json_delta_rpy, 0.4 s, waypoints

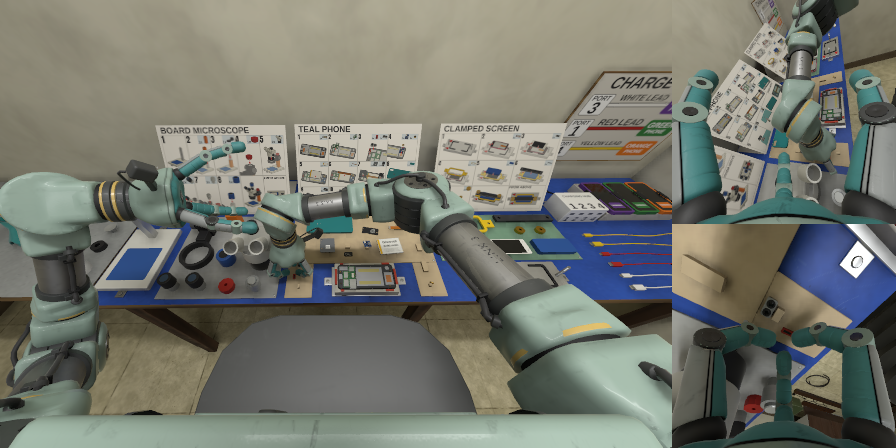R 425 123 26, 0 0 -100, -100 -2 0, 20, tips 0 -18 133, 16 9 133, -16 9 132. L 404 169 331, 36 -90 -25, -92 -38 3, 142, tips 0 82 147, 71 -41 147, -71 -41 147. Base. Head 0 49. Camera 103 3 600, 66 0 -75, 0 -100 0

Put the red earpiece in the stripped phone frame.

{"right": {"position": {"x": 0.5, "y": 1.0, "z": -26.7}, "rotation": {"roll": -0.6, "pitch": -0.3, "yaw": 1.8}, "thumb": {"thumb_x": 0.0, "thumb_y": -0.4, "thumb_z": 0.0}, "index": {"index_x": 0.5, "index_y": 0.6, "index_z": 0.0}, "middle": {"middle_x": -0.1, "middle_y": 0.1, "middle_z": -0.1}}, "left": {"position": {"x": 0.4, "y": -0.1, "z": -0.2}, "rotation": {"roll": 0.1, "pitch": 0.0, "yaw": 0.0}}, "base": {"forward": -0.1, "left": 0.1, "turn_left": 0.0}, "head": {"pan": -0.1, "tilt": -0.1}}
